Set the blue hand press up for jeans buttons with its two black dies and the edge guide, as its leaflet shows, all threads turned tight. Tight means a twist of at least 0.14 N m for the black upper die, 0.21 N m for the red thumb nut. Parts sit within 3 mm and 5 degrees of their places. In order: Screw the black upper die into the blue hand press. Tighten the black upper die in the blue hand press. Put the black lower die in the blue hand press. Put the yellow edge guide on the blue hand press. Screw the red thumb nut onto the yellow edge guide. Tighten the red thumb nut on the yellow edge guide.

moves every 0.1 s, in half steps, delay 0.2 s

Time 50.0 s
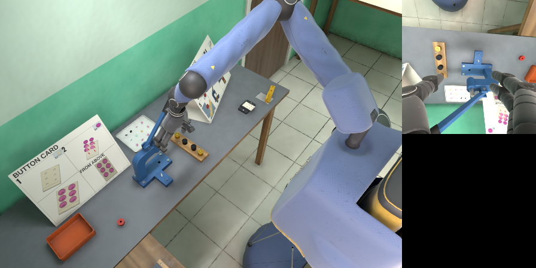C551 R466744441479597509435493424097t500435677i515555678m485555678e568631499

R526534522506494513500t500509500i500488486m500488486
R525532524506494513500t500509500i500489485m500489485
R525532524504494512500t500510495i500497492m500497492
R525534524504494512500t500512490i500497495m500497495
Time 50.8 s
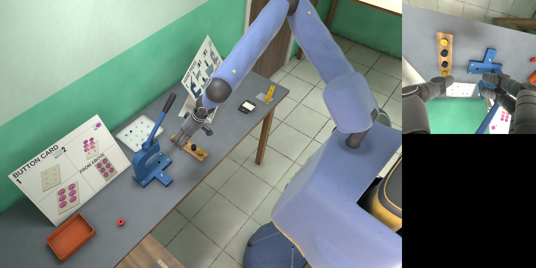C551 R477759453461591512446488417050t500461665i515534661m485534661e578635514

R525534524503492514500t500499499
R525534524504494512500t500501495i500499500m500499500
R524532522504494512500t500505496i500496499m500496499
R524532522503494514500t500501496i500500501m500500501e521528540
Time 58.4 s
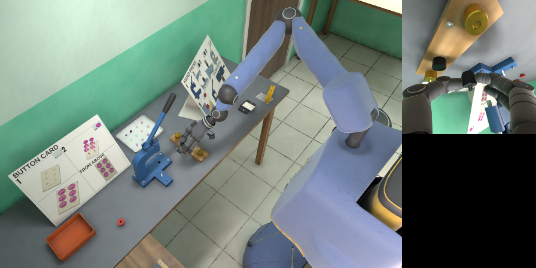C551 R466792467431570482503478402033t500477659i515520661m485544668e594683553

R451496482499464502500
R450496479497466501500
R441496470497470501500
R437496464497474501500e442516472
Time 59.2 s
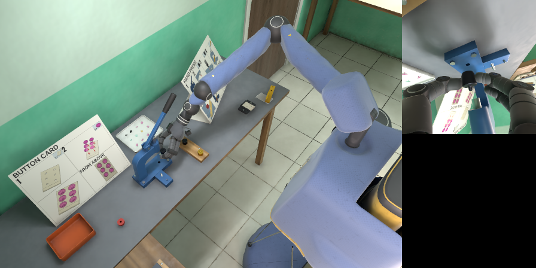C551 R443791455443568453543476413033t500477659i515520661m485544668e578689546

R491496490
hold
hold
hold
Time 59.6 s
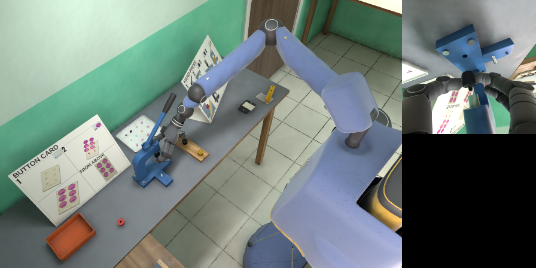C551 R439790452443568454543477413033t500477659i515520661m485544668e575690545

R500496496
R500494494
R500492494
R501492496
R501492498
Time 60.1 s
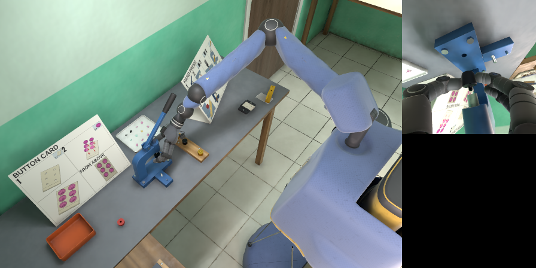C551 R439790452443568454543477413033t500477659i515520661m485544668e575689545

R501492498
R499490497
R500490496
R500490496e496492494
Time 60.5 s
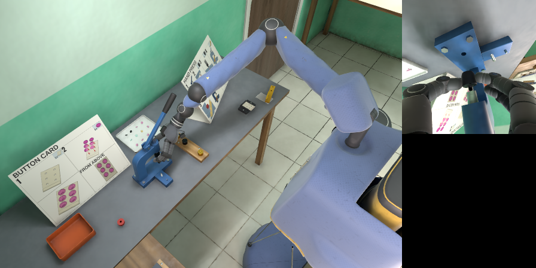C551 R439788452443568454543477413033t500477659i515520661m485544668e575689545

R501490498
R501490498
R499498497
hold
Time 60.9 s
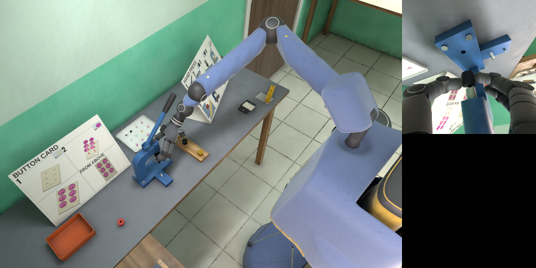C551 R439787452443568454543477413032t500477659i515520661m485544668e575687544

hold
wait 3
R500498496501484498500
R500498496501468498500
R500498494500462500500
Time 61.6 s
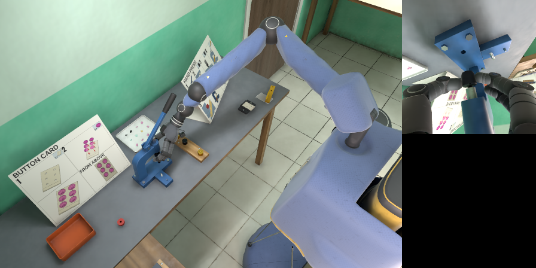C551 R439787452443568453544477413032t500477659i515520661m485544668e575687544

R502498494500462500500
R502498494500460500500e477498483
R502498494500460500500
R502498494500462500500
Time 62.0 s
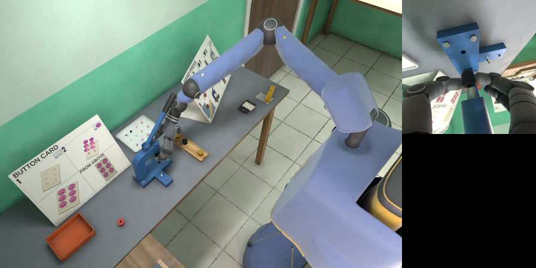C551 R439787451458568439566477429033t500476659i515519661m485544668e571687541

R502500494500466500500
R502500494500478500500
hold
hold
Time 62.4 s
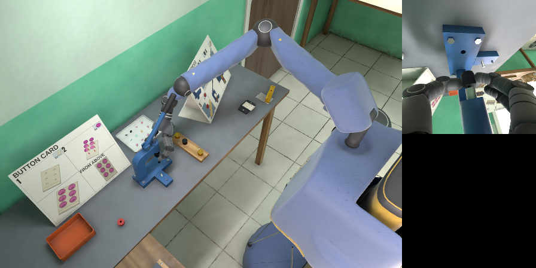C551 R440787451475568430583477449033t500476659i515519661m485544668e566686537

R503502497501502503500t500496500i500499500m500492494
R503502497504502508500m500484492
R504504500505506517500
R504508500504508525500t500498500m500500501
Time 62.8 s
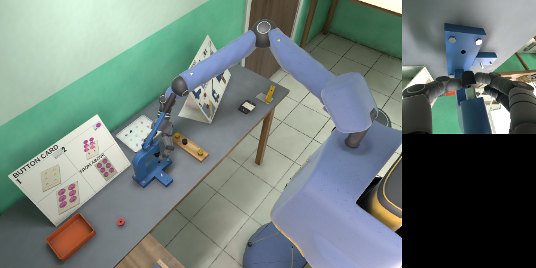C551 R440788451475567430584479449032t500475659i515519661m485540666e566686537

R515512495504508529500t500501499i500497498m500504502
R521512484505508527500t500503498i500496498m500504502e534518530
R511508466503506516500t500505498m500499500e507512509
R493504450t500508497e482512491
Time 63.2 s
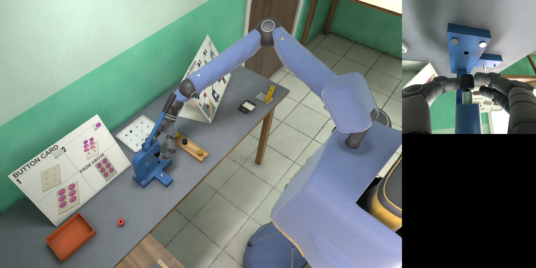C551 R442789450460564434583496445034t500470659i515518660m485534664e574688543

R462492471t500511497i500497499m500497500e465512479
R440480512t500513495i500495497m500494498e471508481
R467480531t500506498i500504499m500496498e495502496
R509492527t500496503i500511501m500494497e517500513
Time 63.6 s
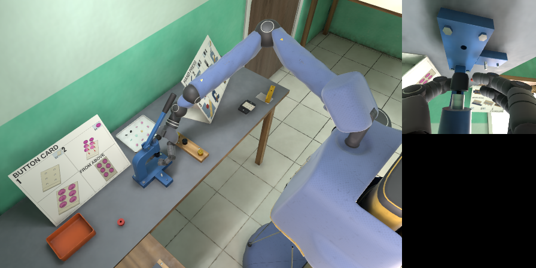C551 R436789446456562435583500444025t500476657i515514659m485533664e569689540

R529496532t500493504i500510499e530498522
R536498535i500505497e532498523
R554510520e541502528
R566518499i500498497e539504527
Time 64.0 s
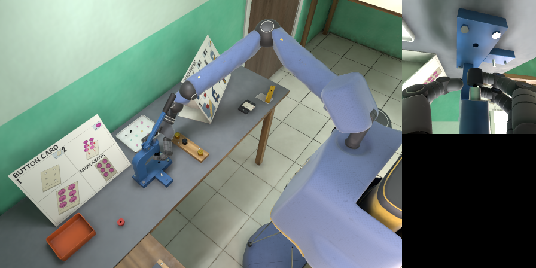C551 R437787451455562436582500443031t500474658i515531662m485527661e574688543

R530514481500498500500i500497500e508506507
R488506464
R474504443t500509497
R475500440t500510497
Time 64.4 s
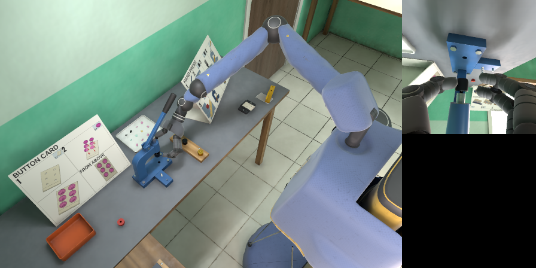C551 R445789452455562436582501443039t500465661i515527659m485526660e576688545

R458490469t500512497
R439478514t500510497
R467480531t500501500e490498492
R510492525t500497501
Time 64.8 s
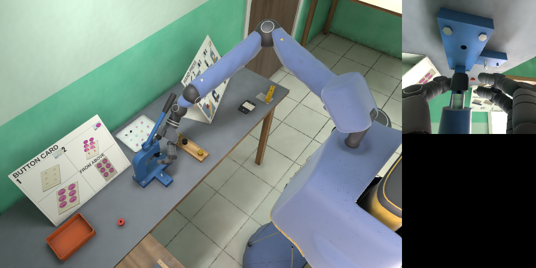C551 R436788446456562435583500444028t500475658i515526660m485526660e569689540

R530498524
R533500527i500495498
R551510517i500494497
R566520499i500494497
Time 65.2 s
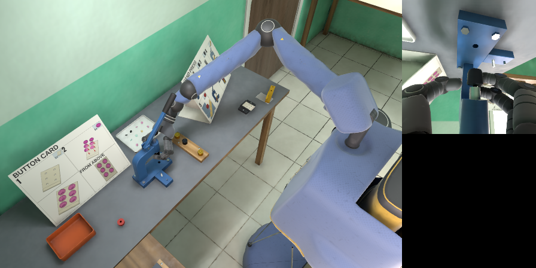C551 R438787451456562435583500443032t500474658i515530662m485526660e574688543

R530514481i500498499e510506508
R488506464i500501501e472506483
R474502443t500509497e457506473
R475498440t500510498
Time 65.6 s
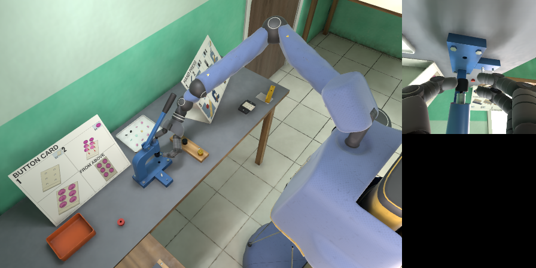C551 R445789452455562435582501443037t500466661i515524659m485526660e576688545

R459488468t500512497
R440478512t500510497
R467482531t500501500
R508494524t500497501
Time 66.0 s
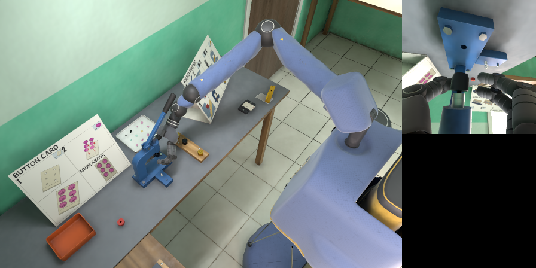C551 R436788446456562435583500444027t500476658i515525660m485526660e569689540

R530498524e527496519
R533500527t500497501i500495498e529494519
R551510517i500494497e536498524
R566520499i500494497
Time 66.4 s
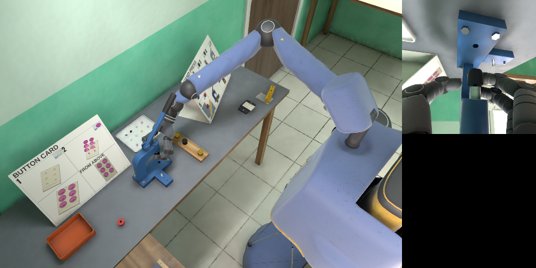C551 R438787451456562435582500443031t500474658i515530662m485526660e574688543

R533514480i500498499
R488506464i500500501
R474504443t500510497i500501501
R475500440t500510497
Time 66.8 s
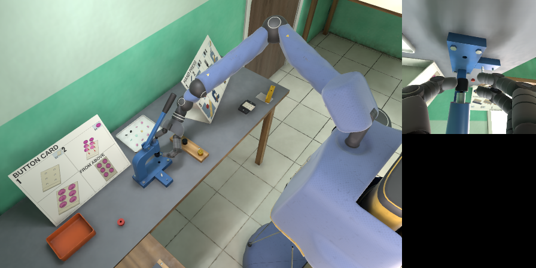C551 R445789452455562436582501443037t500465661i515524659m485526660e577688546

R459488468t500512497e459504472
R438478511t500511497e465502474
R465480530t500502500
R510494525t500497501
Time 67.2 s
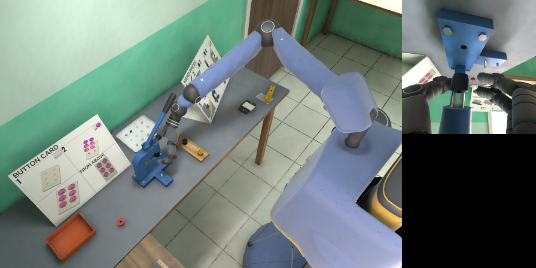C551 R436788446456562435583500444027t500475658i515525660m485526660e569688540

R529498526
R533500527i500496497
R551510517i500494496
R566520499t500499500i500494496e541502528
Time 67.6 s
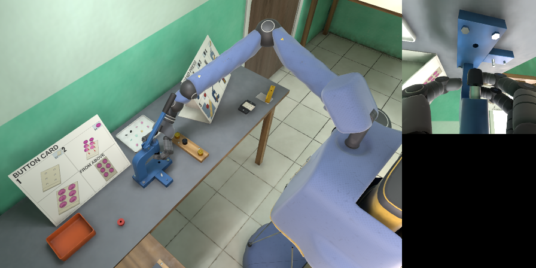C551 R437787451456562435582500443031t500474658i515530663m485526660e574688543

R531514480i500498499e508504507
R490506462t500505498i500500501e473508486
R474504443t500509497i500501501e458512476
R475500440t500510498i500501501e458510474
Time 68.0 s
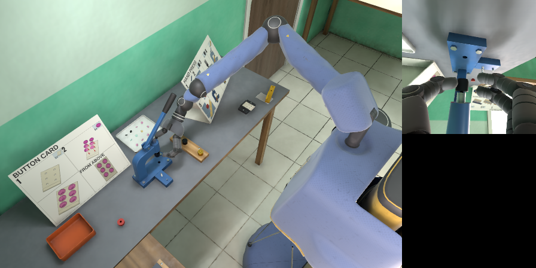C551 R445789452455562436582501443037t500465661i515524659m485526660e577688545

R459488468t500512498e459506472
R439478509t500511497
R465480530t500502499
R508494524t500497501
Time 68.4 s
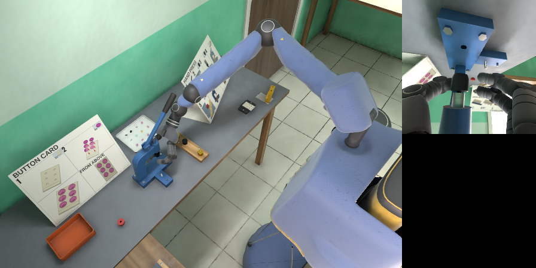C551 R436788446456562435583500444028t500475658i515525660m485526660e569688540

R520498514
Rt500497501i500496498
Ri500494497
hold
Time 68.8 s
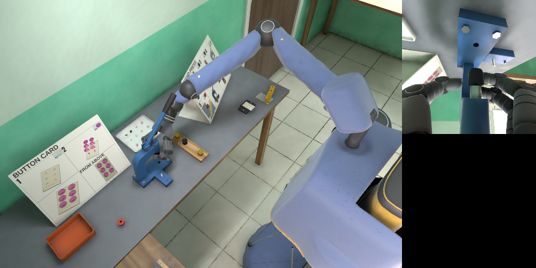C551 R436786450456562435583500444031t500474658i515530662m485526660e571688542

R501498503i500493496
R510498514i500492496
R523500525i500491496
R551510519i500490495e538498525
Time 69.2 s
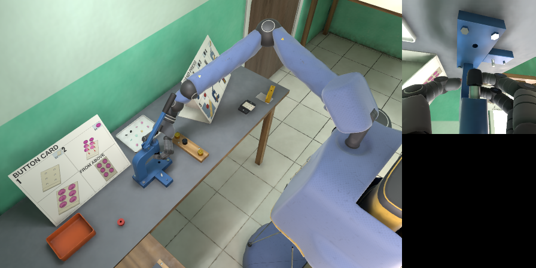C551 R436786450456562435583500444032t500473659i515530662m485526660e572688542

R568520502i500490496e538500525
R530514481i500499500
R488508464i500504502
R473504441t500507498
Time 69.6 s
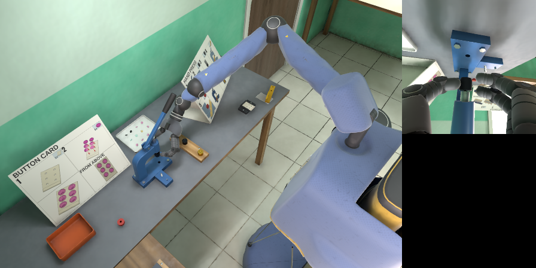C551 R446789454455562436582500443033t500467660i515521657m485526660e579687547

R474500439t500509498i500504502
R459488468t500510498e457504471
R441478510t500510498
R465480530t500502499
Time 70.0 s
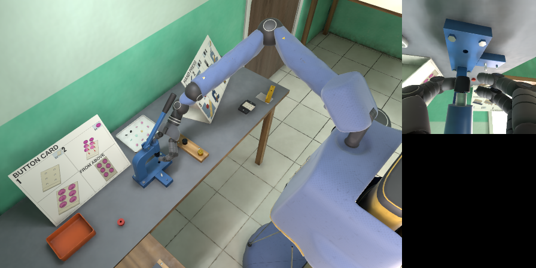C551 R440789445456562435583500444032t500471659i515525660m485526660e571689541

R510494525t500498501
R529498526t500496501
R532500529i500494497
R551510517i500493496e536500524
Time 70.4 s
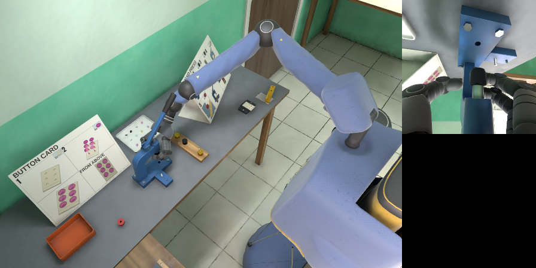C551 R436786450456562435583500444030t500475658i515531663m485526660e572688542

R566520499i500493496e540500525
R533514480i500498499
R490506464t500505498i500501501
R472504443t500508498
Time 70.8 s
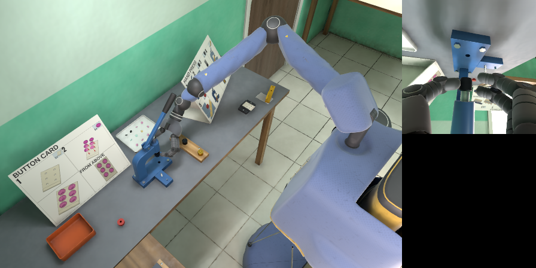C551 R446789454455562436582501443036t500467661i515524659m485526660e579687547

R474500439t500509497
R459488468t500511498e457504471
R440478512t500510497e466504477
R465480530t500502500e491502495
